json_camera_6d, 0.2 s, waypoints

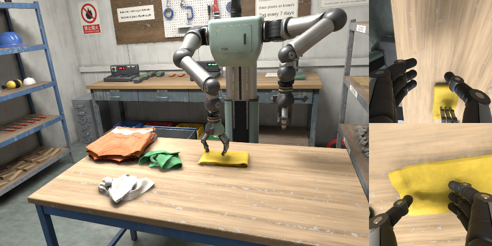R 152 131 1384, 9 94 33, 94 3 -35, 65, tips 0 -42 145, 23 41 147, 0 41 147, -23 40 147. L 464 0 1327, 7 94 34, -33 34 -88, 50, tips 0 35 145, 23 -33 147, 0 -33 147, -23 -33 147. Base. Camera 1449, -8 -94 -33
{"right": {"position": [0.152, 0.131, 1.384], "rotation": [0.335, -0.337, 0.880, 0.938, 0.030, -0.346], "gripper": 0.065, "thumb": [0.000, -0.042, 0.145], "index": [0.023, 0.041, 0.147], "middle": [0.000, 0.041, 0.147], "ring": [-0.023, 0.040, 0.147]}, "left": {"position": [0.464, 0.000, 1.327], "rotation": [0.943, 0.046, -0.331, -0.326, 0.340, -0.882], "gripper": 0.050, "thumb": [0.000, 0.035, 0.145], "index": [0.023, -0.033, 0.147], "middle": [0.000, -0.033, 0.147], "ring": [-0.023, -0.033, 0.147]}, "base": [0.000, 0.000, 0.000]}

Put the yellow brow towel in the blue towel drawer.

{"right": {"position": [0.154, 0.146, 1.388], "rotation": [0.335, -0.335, 0.880, 0.938, 0.029, -0.346], "gripper": 0.066, "thumb": [0.000, -0.043, 0.145], "index": [0.023, 0.041, 0.147], "middle": [0.000, 0.041, 0.147], "ring": [-0.023, 0.041, 0.147]}, "left": {"position": [0.465, 0.000, 1.327], "rotation": [0.942, 0.045, -0.331, -0.326, 0.340, -0.882], "gripper": 0.050, "thumb": [0.000, 0.035, 0.145], "index": [0.023, -0.033, 0.146], "middle": [0.000, -0.033, 0.147], "ring": [-0.023, -0.033, 0.147]}, "base": [0.000, 0.000, 0.000]}
